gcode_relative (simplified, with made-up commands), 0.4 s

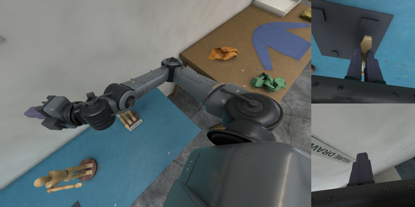R 552 61 510, 86 50 -9, -22 22 -95, 0. L 357 572 61, 41 -11 -91, 26 96 1, 12. Base. Camera 193 -50 809, 22 -34 -91, -83 -55 0

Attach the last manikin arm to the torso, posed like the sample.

T2 G91 G1 X-0.4 Y0.3 Z3.4 A0.0 B0.0 C0.0 S0.0
